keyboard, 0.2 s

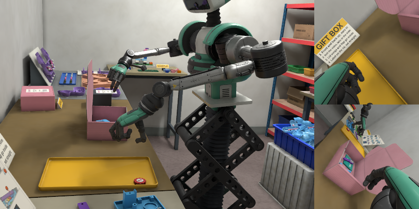R -190 354 1635, -34 89 -32, 1 -34 -94, 50, tips 15 14 124, 24 79 125, 7 80 126, -10 40 66, -21 39 59. L -72 413 1057, 1 100 2, 100 0 -3, 30, tips 16 -15 107, 16 -79 107, 6 -43 74, -10 -40 66, -21 -40 59. Base. Camera 495, 2 25 97, 100 -6 0

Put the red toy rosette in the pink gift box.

R> x1 L> d16 f4 s42 q7
